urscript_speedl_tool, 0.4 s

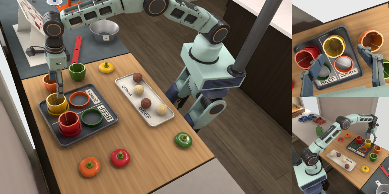R -280 738 708, -10 99 -5, -48 0 88, 100. Base. Camera 872, 9 73 68, 99 -12 0

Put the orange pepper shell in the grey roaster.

speedl(in_tool([0.000, 0.213, 0.018, -0.01, 0.05, 0.15]), a=5)
rq_move(70)
set_base([0.000, 0.000, 0.000])
